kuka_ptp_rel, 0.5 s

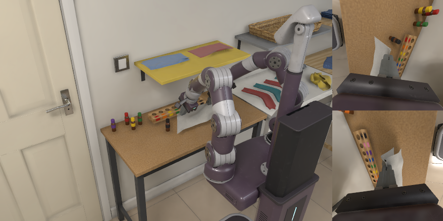R joints -19 -8 30 108 -20 25 -54, 450 -88 168, 47 1 -88, -88 0 -47, 2. L joints -19 -7 30 107 -21 25 -54, 451 91 168, 46 0 -89, 89 0 46, 2. Torso joints 578. Base. Camera -606 872 1027, 71 -45 -54, -55 -84 -2

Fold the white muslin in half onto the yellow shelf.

R: PTP_REL {A1 0.09, A2 0.08, A3 0.58, A4 0.05, A5 -0.48, A6 -0.69, A7 0.46}
R: GRIP(0.0)
L: PTP_REL {A1 0.01, A2 0.19, A3 0.38, A4 0.20, A5 -0.59, A6 -0.72, A7 0.65}
L: GRIP(0.2)
SET_torso({t1 30.1})
